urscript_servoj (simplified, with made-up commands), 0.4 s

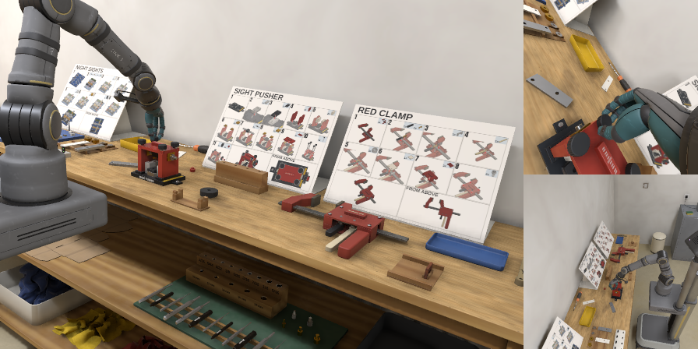R joints -38 12 -32 117 42 21 -47, 497 99 117, -1 1 -100, 94 34 -1, 16, tips 12 26 105, 21 54 106, 4 54 105. Torso joints 559. Base. Camera -444 -924 422, 80 53 -28, 56 -82 7
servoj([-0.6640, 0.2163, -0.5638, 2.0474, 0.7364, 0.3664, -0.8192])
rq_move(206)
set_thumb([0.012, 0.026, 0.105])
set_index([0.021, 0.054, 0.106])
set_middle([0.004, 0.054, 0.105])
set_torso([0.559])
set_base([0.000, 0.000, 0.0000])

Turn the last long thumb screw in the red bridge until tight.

servoj([-1.4346, 0.5599, -1.2787, 2.0096, 0.3425, 0.4367, 0.4312])
rq_move(252)
set_thumb([0.015, 0.045, 0.098])
set_index([0.018, 0.043, 0.102])
set_middle([0.005, 0.045, 0.101])
set_base([0.000, 0.000, -0.0003])
